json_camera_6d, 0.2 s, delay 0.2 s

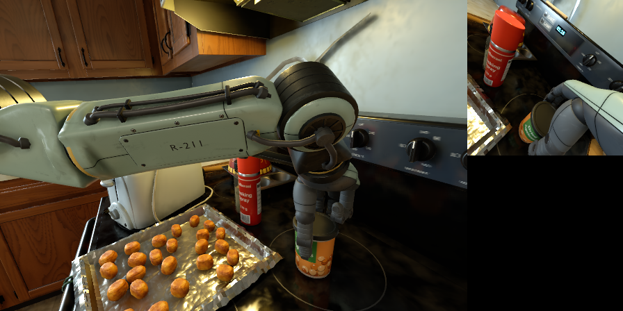R 148 136 385, 6 95 29, 61 -27 75, 83, tips 20 5 149, 31 108 150, 8 107 150, -14 49 79. Camera 330, -6 -95 -30
{"arm": {"position": [0.148, 0.136, 0.385], "rotation": [-0.792, -0.133, 0.596, 0.607, -0.267, 0.748], "gripper": 0.083, "thumb": [0.020, 0.005, 0.149], "index": [0.031, 0.108, 0.150], "middle": [0.008, 0.107, 0.150], "ring": [-0.014, 0.049, 0.079]}}

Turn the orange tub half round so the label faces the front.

{"arm": {"position": [0.146, 0.109, 0.376], "rotation": [-0.768, -0.144, 0.624, 0.638, -0.262, 0.724], "gripper": 0.104, "thumb": [0.020, -0.006, 0.149], "index": [0.031, 0.118, 0.150], "middle": [0.008, 0.116, 0.150], "ring": [-0.014, 0.049, 0.079]}}
